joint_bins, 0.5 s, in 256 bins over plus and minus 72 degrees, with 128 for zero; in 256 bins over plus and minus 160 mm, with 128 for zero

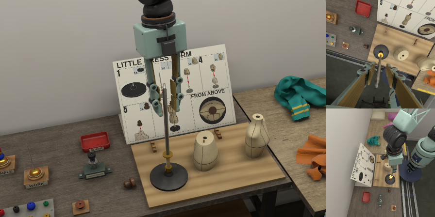R joints -2 23 116 6 49 -156, 626 43 300, -12 8 -99, -45 -90 -1, 40. Torso joints 145. Camera -20 800 1009, 53 -61 -59, -77 -63 -4

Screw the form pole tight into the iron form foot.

124 120 131 121 122 120 38 128
